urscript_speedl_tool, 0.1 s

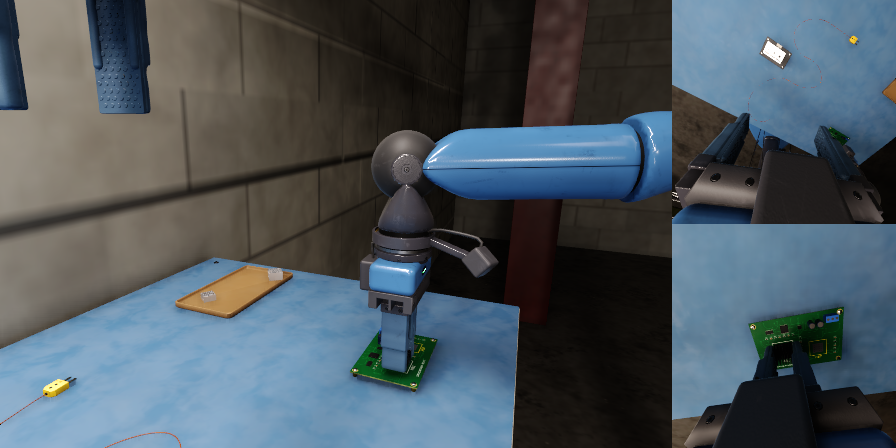R 77 270 468, 0 100 0, 39 0 92, 24. L -132 -15 224, 0 100 0, 4 0 100, 94. Base. Camera 294, 0 23 97, 100 -1 0

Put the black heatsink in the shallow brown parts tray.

speedl(in_tool([0.003, 0.000, -0.056, 0.00, 0.00, 0.00]), a=5) # right
rq_move(203) # right
speedl(in_tool([0.000, 0.000, 0.000, 0.00, 0.00, 0.00]), a=5) # left
rq_move(0) # left
set_base([0.000, 0.000, 0.00])
